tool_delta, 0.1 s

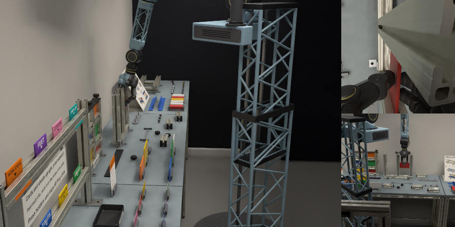R -273 646 2422, -25 97 1, -97 -25 5, 2, tips 0 -15 176, 30 9 179, 0 10 178, -30 9 178. Base. Camera 1621, 0 28 96, 100 -1 0

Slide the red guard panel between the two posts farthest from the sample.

R500490540499500500498t500512495i500493497m500497499r500492496 B500500500
